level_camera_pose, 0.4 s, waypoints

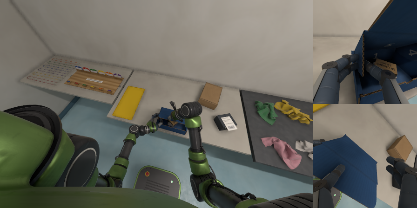R 142 658 391, 16 79 60, 82 -44 36, 97, tips 0 -56 146, 12 58 147, -12 58 146. L 32 788 426, 56 20 80, 82 0 -57, 1, tips 0 -3 142, 12 -21 146, -12 -21 146. Base. Head 15 55. Camera 1698, 0 82 57, 100 0 0
R535665348516579560582456536097t500500500i500500500m500500500 L508697356556520580582500443001t500500500i500500500m500500500 B500500500 E500500

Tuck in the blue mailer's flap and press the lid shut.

R535665348516579560582456536104t500492499 L506697357556521580582500443013t500512501i500492501m500492500 E501500
